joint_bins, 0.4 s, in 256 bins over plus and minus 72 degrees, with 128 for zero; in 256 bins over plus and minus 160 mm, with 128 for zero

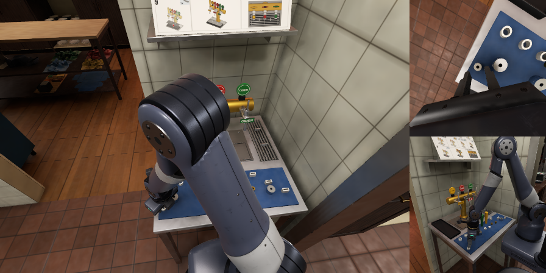R joints -45 39 114 -1 17 0, 326 262 56, 13 12 -98, 70 -71 0, 33. Torso joints 511. Base. Head -8 47. Camera 19 144 756, 67 -9 -74, -13 -99 0

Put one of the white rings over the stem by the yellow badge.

128 129 128 128 127 128 77 128 128 128 128 128 128
